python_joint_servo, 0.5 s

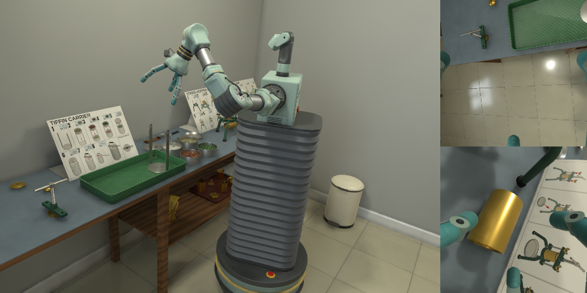R joints 25 74 -44 37 -62 93 101, 390 -635 848, 50 56 -66, 87 -31 39, 89, tips 0 -52 146, 45 26 146, -46 26 146. L joints 118 76 -71 103 -152 147 -127, 423 498 1262, 47 14 -87, 3 -99 -14, 142, tips 0 82 147, 71 -41 147, -71 -41 147. Torso joints 383. Base. Camera -127 1678 1564, 23 -90 -38, -96 -28 7
right.servo_j([0.429, 1.298, -0.763, 0.649, -1.083, 1.624, 1.771])
right.gripper.move(0.089)
right.move_thumb(0.000, -0.052, 0.146)
right.move_index(0.045, 0.026, 0.146)
right.move_middle(-0.046, 0.026, 0.146)
left.servo_j([2.068, 1.327, -1.233, 1.806, -2.659, 2.571, -2.208])
left.gripper.move(0.142)
left.move_thumb(0.000, 0.082, 0.147)
left.move_index(0.071, -0.041, 0.147)
left.move_middle(-0.071, -0.041, 0.147)
torso.move(0.383)
base.move(0.000, 0.000, 0.000)

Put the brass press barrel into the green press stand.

right.servo_j([0.489, 1.195, -0.790, 0.523, -1.139, 1.641, 1.712])
right.move_index(0.046, 0.026, 0.146)
